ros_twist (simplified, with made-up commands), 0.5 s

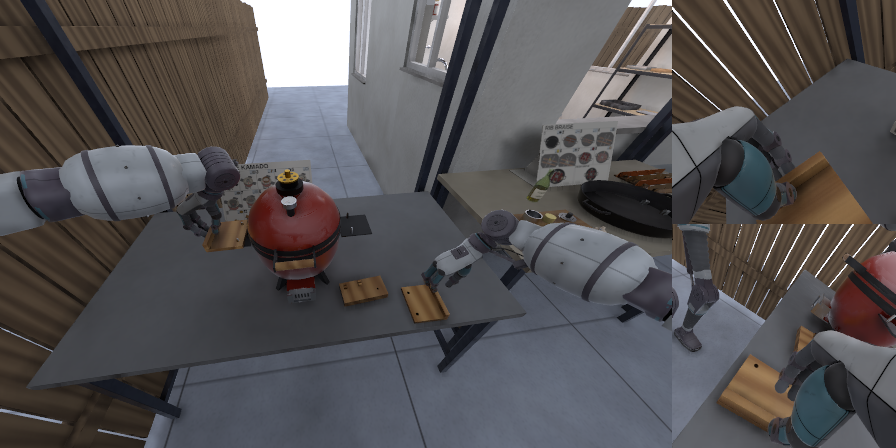R 678 -240 88, 1 1 -100, -32 95 0, 34, tips 22 31 153, 33 85 155, 9 85 154. L 628 522 236, 2 -2 -100, 25 -97 2, 8, tips 22 -44 152, 33 -73 154, 9 -71 154. Base. Head 12 41. Camera 190 17 728, 74 15 -66, 20 -98 0

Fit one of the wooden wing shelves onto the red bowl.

right_twist: {linear: {x: -0.024, y: -0.012, z: -0.077}, angular: {x: 0.00, y: 0.00, z: 0.02}}
right_gripper: {position: 0.034}
right_thumb: {thumb_x: 0.000, thumb_y: 0.000, thumb_z: 0.000}
right_index: {index_x: 0.000, index_y: 0.000, index_z: 0.000}
right_middle: {middle_x: 0.000, middle_y: 0.000, middle_z: 0.000}
left_twist: {linear: {x: 0.000, y: 0.000, z: 0.004}, angular: {x: 0.00, y: 0.00, z: 0.00}}
left_gripper: {position: 0.012}
left_thumb: {thumb_x: 0.000, thumb_y: 0.041, thumb_z: 0.011}
left_index: {index_x: 0.003, index_y: -0.021, index_z: 0.005}
left_middle: {middle_x: 0.002, middle_y: -0.024, middle_z: 0.009}
cmd_vel: {linear: {x: 0.000, y: 0.000}, angular: {z: 0.000}}
head: {pan: 0.00, tilt: 0.00}
